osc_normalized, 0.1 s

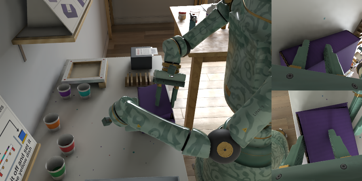R 424 94 883, 19 47 -86, 97 4 23, 46. L 527 113 837, -17 -66 -73, 3 -74 67, 30. Base. Camera 509 770 1456, 3 -80 -60, -100 0 -4

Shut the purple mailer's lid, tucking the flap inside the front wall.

[0.000, 0.000, 0.000, 0.000, 0.000, 0.000, 0.19, 0.000, 0.000, 0.000, 0.000, 0.000, 0.000, 0.45, 0.000, 0.000, 0.000]
